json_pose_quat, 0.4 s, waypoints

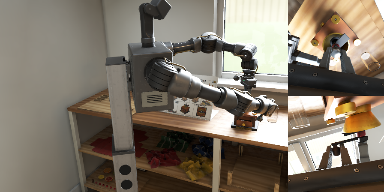R 715 135 172, 29 95 -15, -96 29 2, 20. L 657 171 184, 0 0 -100, 5 100 0, 24. Base. Camera -94 -1281 755, 8 94 -33, 99 -11 -6
{"right": {"position": [0.715, 0.135, 0.172], "rotation": [0.519, -0.448, 0.613, 0.392], "gripper": 0.020}, "left": {"position": [0.657, 0.171, 0.184], "rotation": [0.001, 0.023, 1.000, 0.001], "gripper": 0.024}, "base": [0.000, 0.000, 0.000]}

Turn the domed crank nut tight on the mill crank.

{"right": {"position": [0.715, 0.134, 0.172], "gripper": 0.000}, "left": {"position": [0.657, 0.171, 0.185], "rotation": [0.000, 0.319, 0.948, 0.001], "gripper": 0.000}}
